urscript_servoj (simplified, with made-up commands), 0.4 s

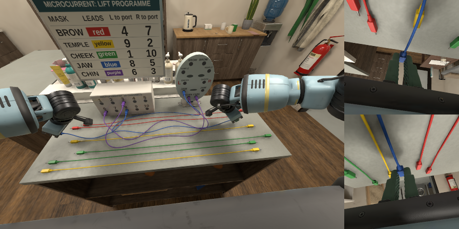R joints 118 39 -119 97 -112 96 -37, 521 -358 45, 9 -63 -77, 99 13 1, 11. L joints 120 54 -118 102 62 -97 133, 500 450 67, 7 64 -76, -99 12 0, 11. Torso joints 456. Base. Camera 163 -8 487, 68 -7 -73, -10 -100 0
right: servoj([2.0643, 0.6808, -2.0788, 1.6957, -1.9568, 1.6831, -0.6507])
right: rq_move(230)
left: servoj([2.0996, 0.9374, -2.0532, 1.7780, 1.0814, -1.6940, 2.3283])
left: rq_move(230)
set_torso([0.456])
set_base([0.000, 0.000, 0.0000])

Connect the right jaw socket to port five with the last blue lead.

right: servoj([2.1843, 0.7454, -2.0752, 1.8567, -2.0271, 1.6433, -0.8645])
right: rq_move(255)
left: servoj([2.1951, 0.9372, -1.9974, 2.0575, 1.0783, -1.7704, 2.2515])
left: rq_move(255)
